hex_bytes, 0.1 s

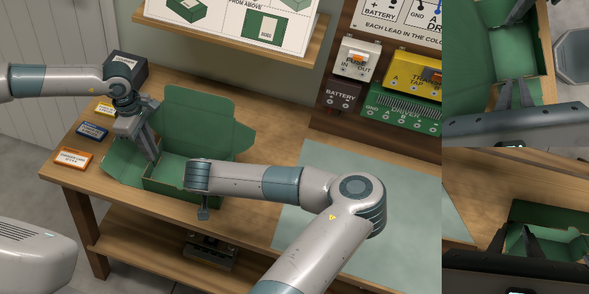R 51 1070 747, 20 83 53, -96 6 28, 40. L -139 1040 815, 26 96 -7, -31 1 -95, 16. Base. Camera 1869, 4 78 63, 100 -5 0

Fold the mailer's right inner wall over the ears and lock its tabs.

80B7DB80E7C2805824CB1800800800800800800DDD800800800
